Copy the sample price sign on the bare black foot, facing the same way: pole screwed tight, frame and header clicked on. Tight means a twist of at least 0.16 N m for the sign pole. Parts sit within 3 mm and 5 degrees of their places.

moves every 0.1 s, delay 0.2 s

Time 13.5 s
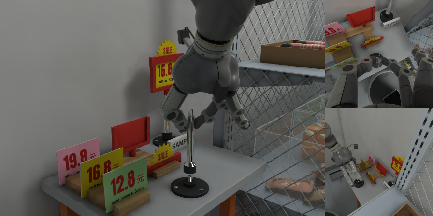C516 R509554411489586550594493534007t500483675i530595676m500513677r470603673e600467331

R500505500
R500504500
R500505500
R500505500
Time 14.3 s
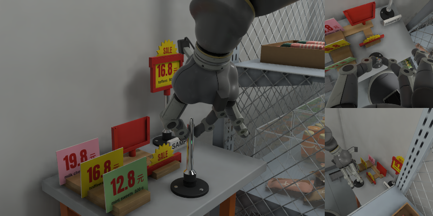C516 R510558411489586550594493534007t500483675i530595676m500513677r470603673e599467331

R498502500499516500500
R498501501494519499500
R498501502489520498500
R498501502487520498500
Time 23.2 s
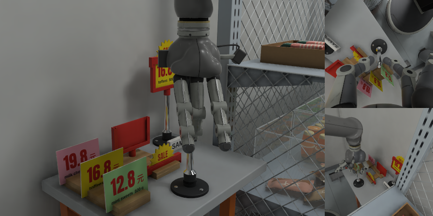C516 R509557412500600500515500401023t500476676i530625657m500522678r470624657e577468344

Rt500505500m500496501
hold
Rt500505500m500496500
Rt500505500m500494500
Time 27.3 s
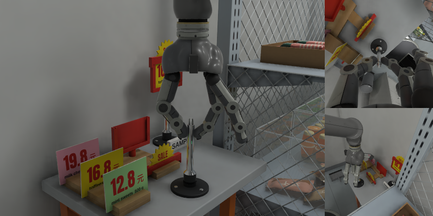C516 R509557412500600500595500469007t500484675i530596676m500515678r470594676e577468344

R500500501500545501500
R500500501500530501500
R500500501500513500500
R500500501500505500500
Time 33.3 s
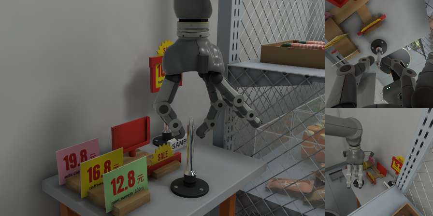C516 R509557412500600500591500542023t500476676i530625656m500522678r470624657e575468341

R500500500500453500500
R501499500500453500500
R500500500500453500500
R500500500500454500500
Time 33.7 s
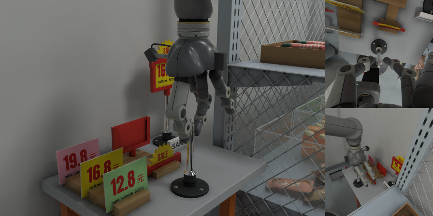C516 R509557412500600500539500592023t500476676i530625657m500522678r470624657e575468341

R500500500500454500500
R500500500500453500500
R500500500500453500500
R500500500500453500500
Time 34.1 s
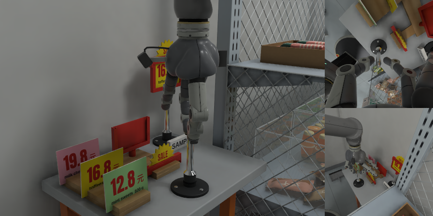C516 R509557412500600500468500595023t500476676i530625657m500522678r470624657e576468342

R500500500500453500500
R500500500500453500500
R500500500500453500500
R500499500500453500500
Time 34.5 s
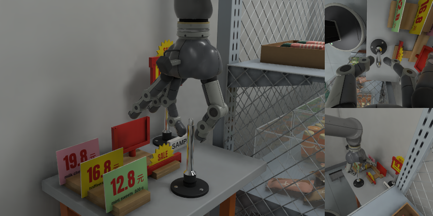C516 R509557412500600500409500540023t500476676i530625657m500522678r470624657e576468342

R500499500500453500500
R500500500500453499500
R500501500500453499500
R500500501500453500500
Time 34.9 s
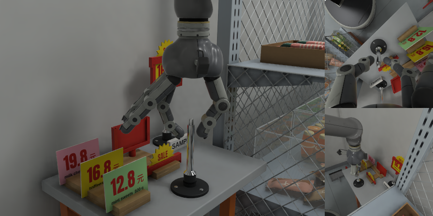C516 R509557412500600500405500469023t500476676i530625657m500522678r470624657e576468343

R501500501500453501500
R500500500500453500500
R500500500500453500500
R500500500500454500500
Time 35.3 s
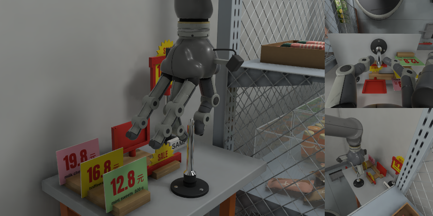C516 R509557412500600500451500413023t500476676i530625657m500522678r470624657e577468343

R500500500500454500500
R500500500501458500500
R500500500500475500500
hold
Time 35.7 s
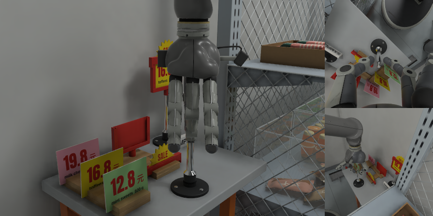C516 R509557412500600500514500401023t500476676i530625657m500522678r470624657e577468343

R499500500500500500500
hold
Rt500505500m500495500
hold
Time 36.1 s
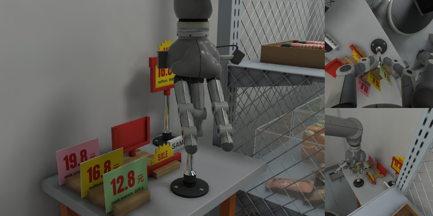C516 R509557412500600500516500401023t500476676i530625657m500522678r470624657e577468343

Rm500495500
Rt500505500m500494500
Rt500505500m500494500
Rm500494500
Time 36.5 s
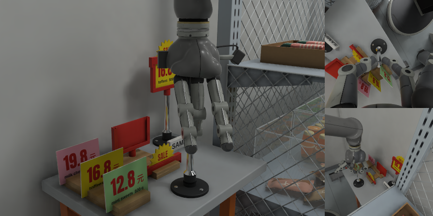C516 R509557412500600500516500401013t500481676i530625657m500517678r470624657e577468343

Rt500504498i500498501m500492496r500499501
Rt500512494i500495504m500480490r500495504
Rt500519490i500493506m500469483r500493506
Rt500520490i500492506m500468483r500493506
R500499500500505500500t500520491i500492506r500492506
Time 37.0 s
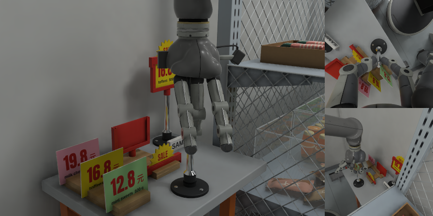C516 R509557412500600500516500401007t500483675i530620661m500514678r470619661e577468343

R500499500500522500500i500492506r500492506
R500499500500539500500i500492505r500492506
R500499500500547500500i500492505r500492505
R500499500500548500500i500492505r500492505
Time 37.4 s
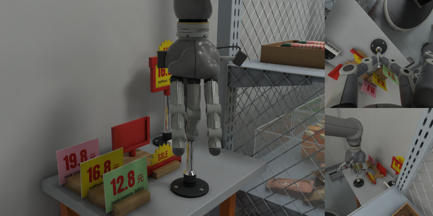C516 R509557412500600500474500403007t500483675i530610668m500514678r470611668e577468343

R500499500500547500500i500492505r500495503
R500499500500547500500i500492505r500494503
R500499500500548500500i500492504
R500499500500547500500
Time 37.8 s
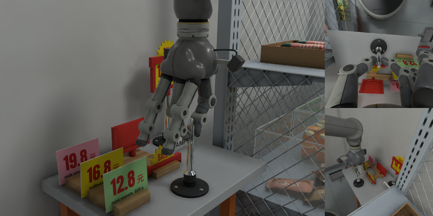C516 R509557412500600500416500446007t500483675i530601674m500514678r470603673e577468343

R500499500500547500500i500496502r500496502
R500500500500547500500i500497501r500496502
R500500499500547500500
R500499499500548500500
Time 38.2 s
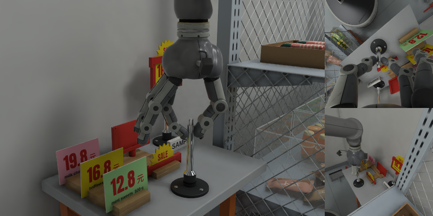C516 R509557412500600500401500516007t500483675i530595676m500514678r470598675e577468343

R500500500500548500500r500498501
R500500500500547500500
R500500500500547500500
R499500500500548500500
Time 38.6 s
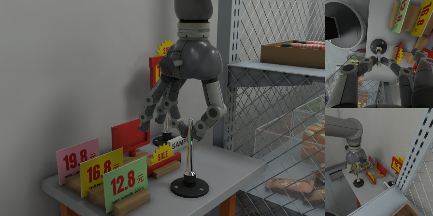C516 R509557412500600500431500572007t500483675i530594676m500514678r470596676e577468343

R499500500500548500500
R499500500500547500500
R499500500500547500500
R499500500500547500500
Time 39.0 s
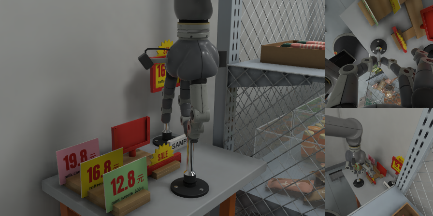C516 R509557412500600500507500600007t500483675i530594676m500514678r470596676e577468343

R499500500500547500500
R499500500500547501500e497500497
R499500500500548501500
R499500500500551500500
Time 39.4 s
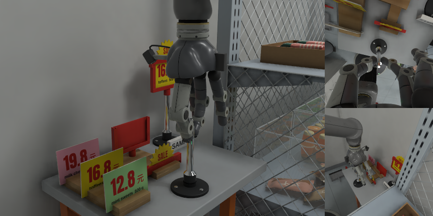C516 R509558412500600500563500578007t500483675i530594676m500514678r470596676e576468343

R499500501500549500500
R500500501500547500500
R500500501500547501500
R500500501500548500500
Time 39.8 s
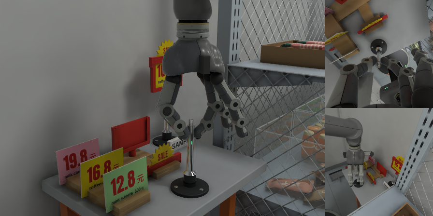C516 R509558412500600500600500503007t500484675i530594676m500514678r470596676e576468342

R500500501500548500500
R500500501500547500500
R500500501500547500500
R500500501500545500500
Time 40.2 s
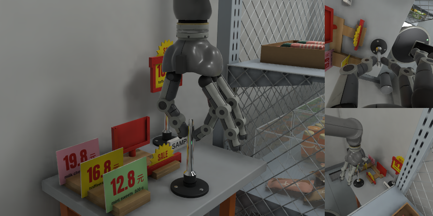C516 R509558412500600500576500435007t500484675i530594676m500514678r470596676e575468342

R500500500500529500500
R500500500500510500500
hold
hold
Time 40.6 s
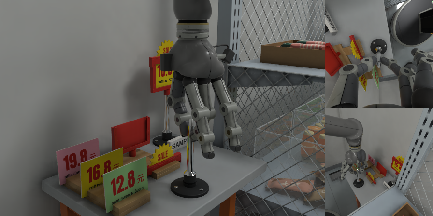C516 R509558412500600499549499413007t500484675i530594676m500514678r470596676e575468342

Rt500511495m500482492
Rt500501500m500498500
Rt500499500m500501500
Rt500497500m500502500
Rt500496500m500503500
Rt500494500i500507497m500506500r500507497
Ri500516491r500517490
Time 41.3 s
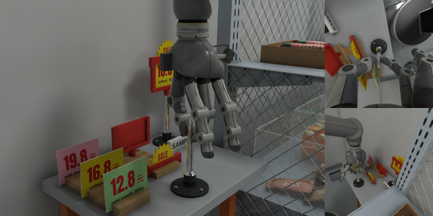C516 R509558412500600500549499413013t500481675i530594676m500517678r470596676e575468342

Ri500517491r500521487
Ri500516490r500518487
Ri500514490r500513490
R500500500500491500500i500512490r500508493
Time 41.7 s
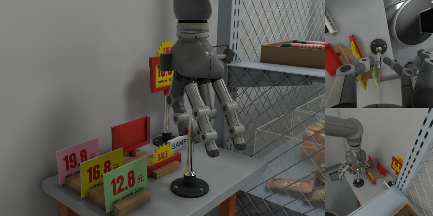C516 R509558412500600500549499413023t500476676i530611667m500522678r470615665e575468342

R500500500500472500500i500509493r500506495
R500500500500457500500
R500500500500453501500i500503498
R500499500500453501500
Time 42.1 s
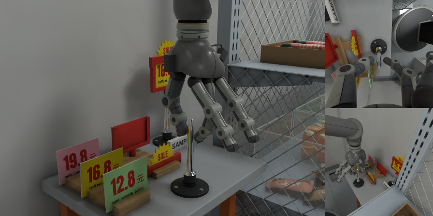C516 R509558412500600500584500445023t500476676i530624657m500522678r470625657e575468342

R500499500500452500500
R500500500500453500500
R500500500500453500500
R500499500500453500500
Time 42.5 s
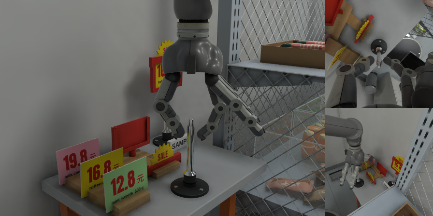C516 R509558412500600500599500515023t500476676i530625657m500522678r470625657e576468343

R500499500500452500500
R500500500500452500500
R500500500500453500500
R500500500500453500500
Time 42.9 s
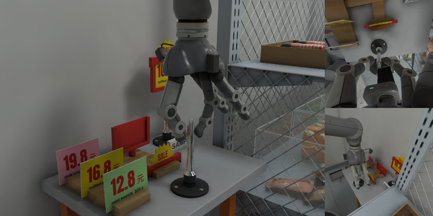C516 R509557412500600500562500578023t500476676i530625657m500522678r470625657e576468343

R500500500500453500500
R500500500500453500500
R500500500500453500500
R501500500500452500500
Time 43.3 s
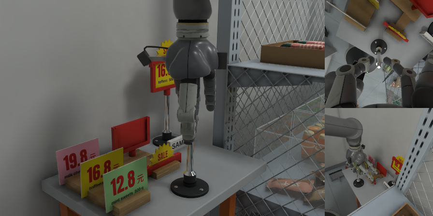C516 R509557412500600500503500600023t500476676i530625657m500522678r470625657e576468343

R501500501500452500500
R500500501500453500500
R499500500500453500500
R500500500500453500500
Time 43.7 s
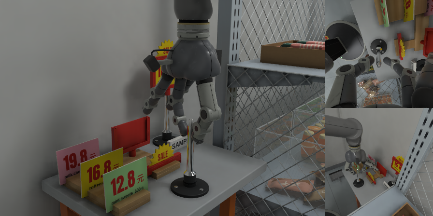C516 R509558412500600500435500576023t500476676i530625657m500522678r470625657e577468343

R500500500500453500500
R500500500500453500500
R500499500500452500500
R500499500500452499500
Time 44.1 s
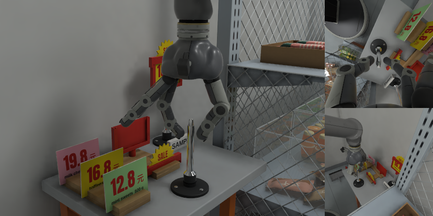C516 R509558412499600500401499512023t500476676i530625657m500522678r470625657e577468343

R500500500500453499500
R500501500500453500500
R501500500500453500500
R500500500500453500500
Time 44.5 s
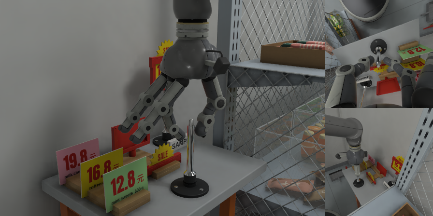C516 R509557412500600500424500435023t500476676i530625657m500522678r470625657e577468344

R499500500500453500500
R500500501500453500500
R500500500500453500500
R500500500500458500500
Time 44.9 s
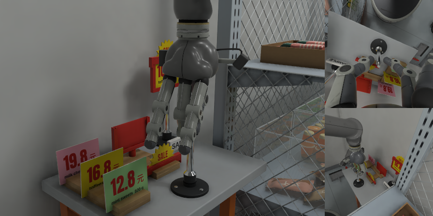C516 R509557412500600500479500402023t500476676i530625657m500522678r470625657e577468344

R500500500500477500500
R500500500500494500500
hold
hold
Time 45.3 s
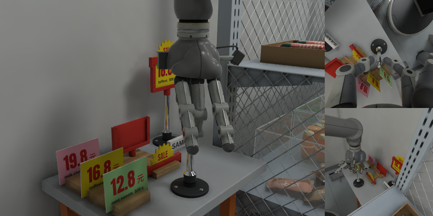C516 R509558412500600500518500402023t500476676i530625657m500522678r470625657e577468344

Rt500504501m500494500
hold
Rt500504500
Rt500506500m500494500
Rt500506500m500494500
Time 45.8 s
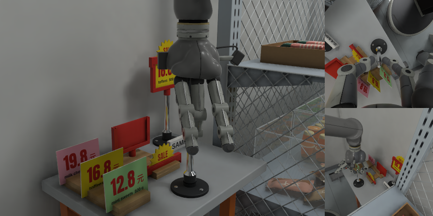C516 R509558412500600500517500402015t500479676i530625657m500517678r470625657e577468344

Rm500499500
Rt500502499m500495498
Rt500510495i500497502m500483492r500496504
R500500500t500517491i500494505m500471485r500493506
Rt500521490i500493506m500466482r500493506
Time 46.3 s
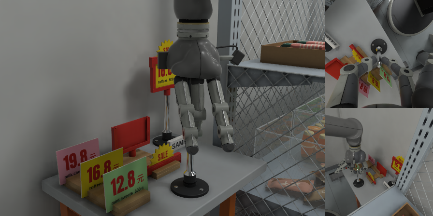C516 R509557412500600500517500402010t500482676i530625657m500516679r470625657e577468344

R500499500500506500500i500492506r500492506
R500499500500525500500i500492506r500492506
R500499500500541500500i500492506r500492506
R500499500500547500500i500492505r500492505
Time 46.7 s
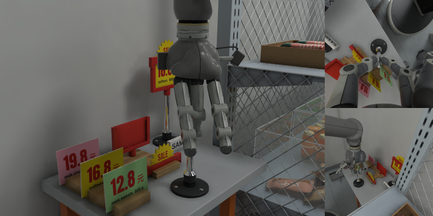C516 R509558412500600500508500400007t500484675i530616664m500514678r470616664e577468344

R500499500500548500500i500492505r500492505
R500499500500548500500i500492505r500492505
R500499500500548500500i500492505r500492505
R500499500500548500500i500492505r500493504
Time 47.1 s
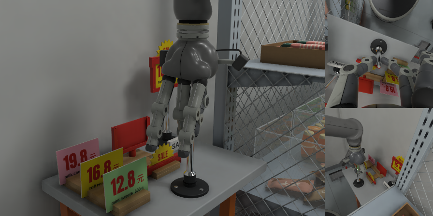C516 R509558412500600500433500426007t500484675i530606671m500514678r470606671e577468344

R500499500500548500500
R500499500500548500500
R500499499500548500500
R500499499500548500500i500500499r500498500
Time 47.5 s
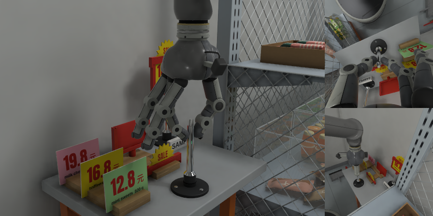C516 R509558412500600500402500482007t500484675i530599675m500514678r470599675e577468344

R500499500500548500500
R499499500500547500500
R499499500500547500500i500497501r500497501
R499499500500548500500
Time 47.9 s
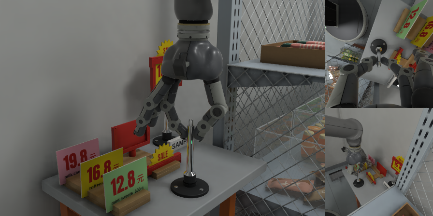C516 R509558412500600500421500561007t500483675i530598675m500514678r470597675e577468344

R499499499500548500500
R499499500500548500500
R499499500500548500500
R499500500500548500500
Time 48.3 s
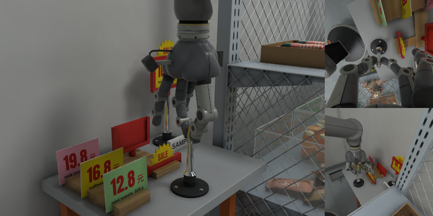C516 R509558412500600500474500597007t500483675i530595676m500514678r470595676e577468344

R499500500500548500500
R499499500500548500500
R499499500500548500500
R499500500500548500500
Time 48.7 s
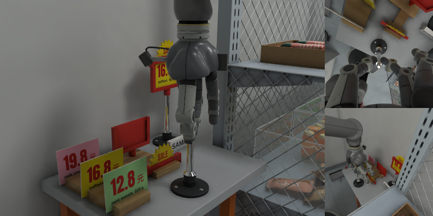C516 R509558412500600500547500588007t500484675i530595676m500514678r470594676e577468344

R499500501500548501500
R499499501500548501500
R499500501500548500500
R499500501500548500500
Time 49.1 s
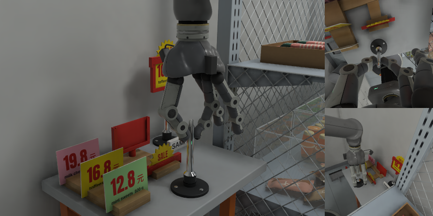C516 R509558412500600500594500533007t500484675i530595676m500514678r470594676e577468344

R499500501500548500500
R500500501500548500500
R500500501500543500500
R500500501500532500500
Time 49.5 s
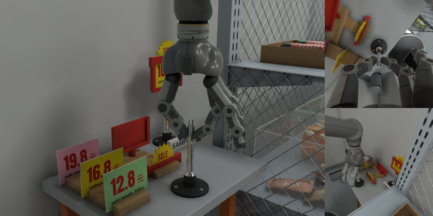C516 R509558412500600499588500452007t500484675i530595676m500514678r470594676e577468344

R500500501501523500500
R500500501501521500500
R500500501500520500500
R500499501500519500500e496500496
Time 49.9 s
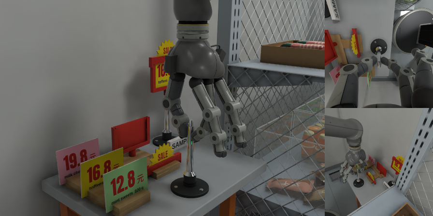C516 R509558412500600500563500423007t500484675i530595676m500514678r470594676e577468344

R500499501500512500500
hold
hold
hold
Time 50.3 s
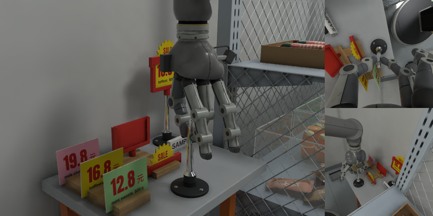C516 R509558412500600500544500410007t500484675i530595676m500514678r470594676e576468343

Rt500511495m500481492
Rt500501500m500498500
Rt500499500m500501500
Rt500497500m500502500
Rt500496499m500503499
Rt500494500i500507497m500505499r500507497
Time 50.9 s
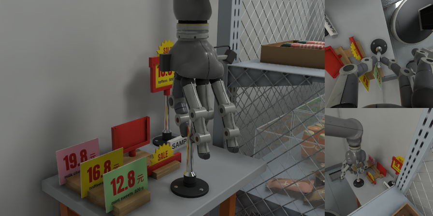C516 R509558412500600500544500410012t500482676i530595676m500517679r470594676e576468343

Ri500518490m500506499r500516492
Ri500520488m500504500r500517491
Ri500518488m500501500r500516490
Ri500513490r500515489
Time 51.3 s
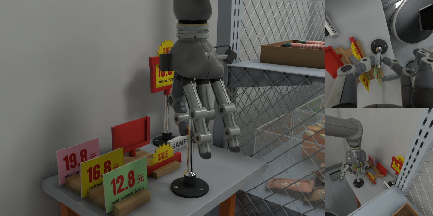C516 R509558412500600500544500410021t500477676i530605671m500522678r470604672e576468343

R500500499500491500500i500510493r500513490
R500500499500472500500i500506495
R500500500500457500500i500504497
R500500500500452500500
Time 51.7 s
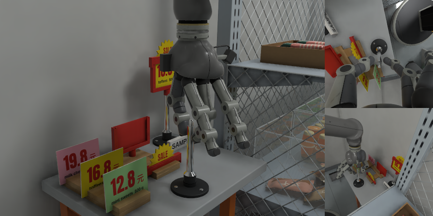C516 R509558412500600500555500416022t500476676i530622659m500522678r470622659e576468343

R500500500500452500500r500501499
R500500500500452500500
R500499500500452500500
R500499500500452500500
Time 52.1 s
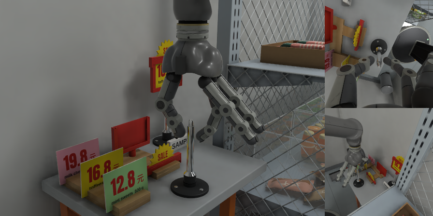C516 R509558412500600500597500474022t500476676i530625657m500522678r470624657e576468343

R500500500500452500500
R500500500500453500500
R500499500500453500500
R501499500500452500500
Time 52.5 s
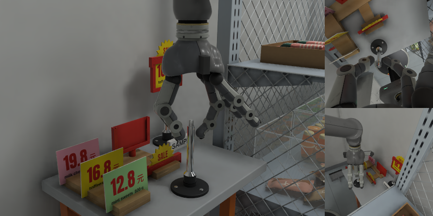C516 R509558412500600500584500555022t500476676i530625657m500522678r470625657e577468343

R500500500499452500500
R500500500499452500500
R500500500500452500500
R501500500500453500500
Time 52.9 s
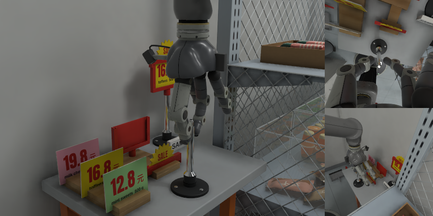C516 R509558412500600500533500594022t500476676i530625657m500522678r470625657e577468343

R500500500500453500500
R500500500500452500500
R500500500500452500500
R500500500500452500500
